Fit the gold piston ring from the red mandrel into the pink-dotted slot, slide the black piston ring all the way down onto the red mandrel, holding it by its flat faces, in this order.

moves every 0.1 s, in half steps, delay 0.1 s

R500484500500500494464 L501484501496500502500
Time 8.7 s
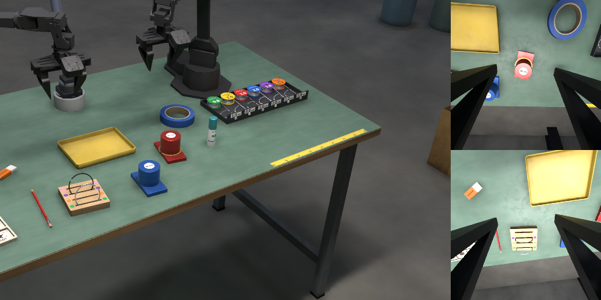C532 R406719641499600500584501555066 L467713682500600501584499555066

R514484505498498490500 L504506496502502504500
R539484514495494479500 L508538488510504510500
R568478527492490468500 L513570477522506515500
R591470538489486459500 L517596470530508520500
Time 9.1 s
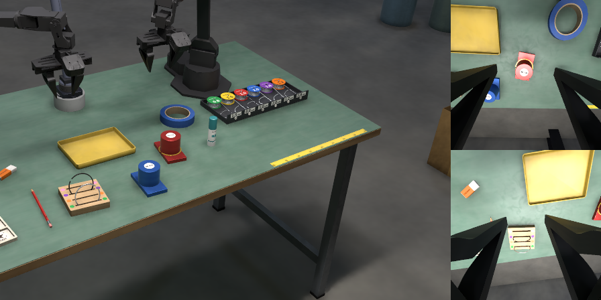C532 R409718642503600499583498556039 L467715681498600503585500553066

R602464549487482455500 L520608467536510523500
R607460555487482452500 L523612467539510525500
R607458558485480451500 L524612465539510525500
R607456558485480451500 L527608465539510525500
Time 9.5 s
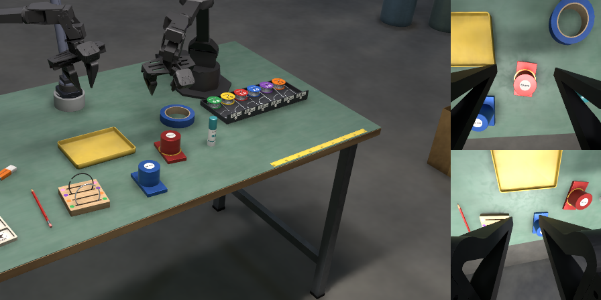C532 R423715649524597494576485564030 L470733677488596524588499548066

R607454558485480451500 L526598469536508523500
R608454560487480450500 L524582474530508520500
R607452558487480450500 L518562478523506516500
R602454554487480452500 L512544484516504512500
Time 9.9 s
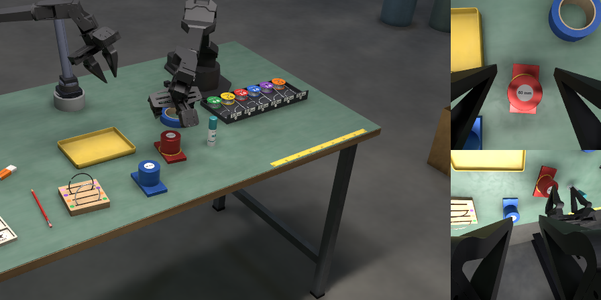C532 R439711657547588490564474572030 L474749673479588543590500544066

R591456549487482455500 L507524487509502508500
R581458542489486462500
R564462534492488468500
R549466526493492475500
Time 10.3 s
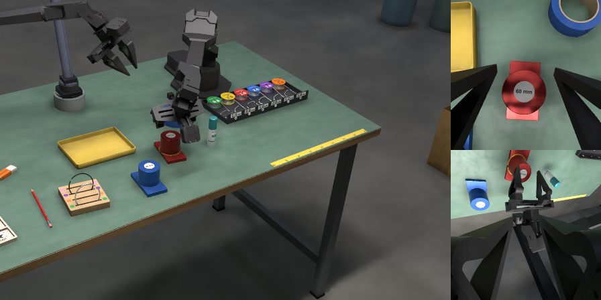C532 R452707664564576490551467579030 L475755671477584549590500543066

R533470517495494482500
hold
R512476505
hold
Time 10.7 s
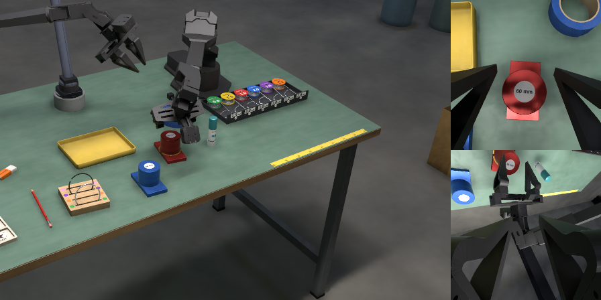C532 R457705666569571490547466581030 L475755671477584549590500543066

hold
L500504497
L500526500497502500500
R503478503 L501546501500502500500
L500558503501502499500
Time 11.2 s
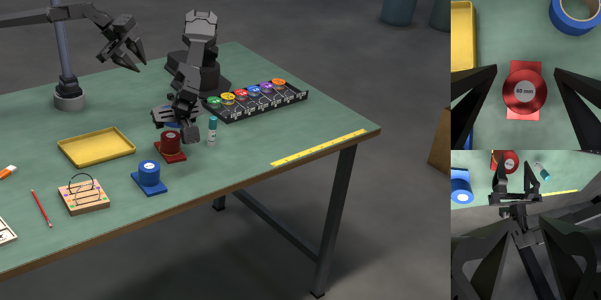C532 R457705666570571490547466581030 L475756671476584549590500543066

L500558503
L499556501
L499548501
L497538500
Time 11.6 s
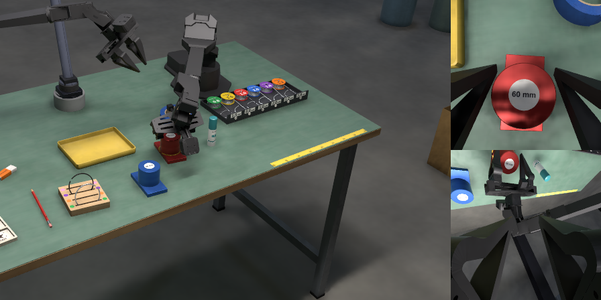C532 R457705666570571490547466581030 L476765672477584550591499542066

L496524502499502499500
hold
hold
L499498499499502501500
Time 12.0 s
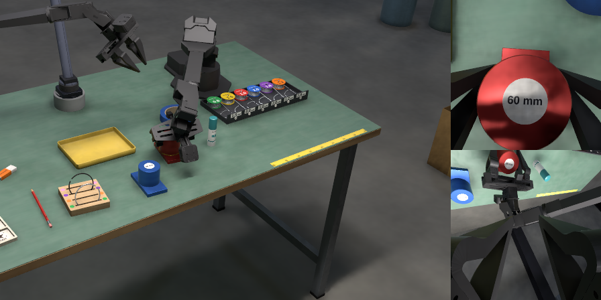C532 R457705666570571490547466581030 L475771672478584550591499542066

L499496499
hold
L499498499
L500506497
